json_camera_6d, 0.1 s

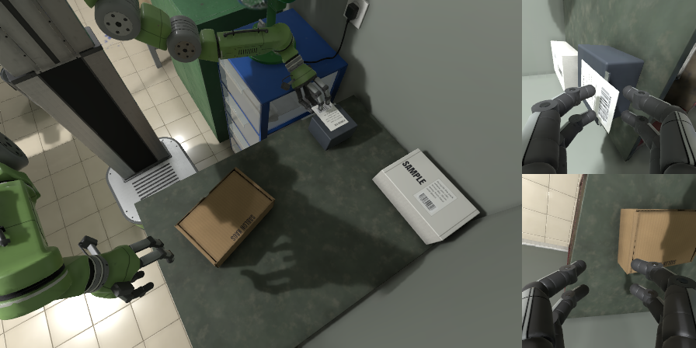R -241 209 578, 28 27 92, 61 -79 5, 55, tips 18 -36 147, 18 36 146, -18 36 147, -18 -36 147. L 204 -241 908, 56 79 27, -41 -2 91, 33, tips 18 24 147, 18 -25 147, -18 -25 147, -18 25 147. Base. Camera 799, 2 -42 -91
{"right": {"position": [-0.241, 0.209, 0.578], "rotation": [-0.746, -0.545, 0.383, 0.605, -0.795, 0.046], "gripper": 0.055, "thumb": [0.018, -0.036, 0.147], "index": [0.018, 0.036, 0.146], "middle": [-0.018, 0.036, 0.147], "ring": [-0.018, -0.036, 0.147]}, "left": {"position": [0.204, -0.241, 0.908], "rotation": [-0.724, 0.618, -0.307, -0.407, -0.024, 0.913], "gripper": 0.033, "thumb": [0.018, 0.024, 0.147], "index": [0.018, -0.025, 0.147], "middle": [-0.018, -0.025, 0.147], "ring": [-0.018, 0.025, 0.147]}, "base": [0.000, 0.000, 0.000]}

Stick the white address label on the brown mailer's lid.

{"right": {"position": [-0.241, 0.209, 0.578], "rotation": [-0.746, -0.546, 0.383, 0.605, -0.795, 0.046], "gripper": 0.055, "thumb": [0.018, -0.036, 0.147], "index": [0.018, 0.035, 0.146], "middle": [-0.018, 0.036, 0.147], "ring": [-0.018, -0.036, 0.147]}, "left": {"position": [0.210, -0.244, 0.911], "rotation": [-0.722, 0.620, -0.307, -0.409, -0.025, 0.912], "gripper": 0.034, "thumb": [0.018, 0.025, 0.147], "index": [0.018, -0.025, 0.147], "middle": [-0.018, -0.025, 0.147], "ring": [-0.018, 0.025, 0.147]}, "base": [0.000, 0.000, 0.000]}
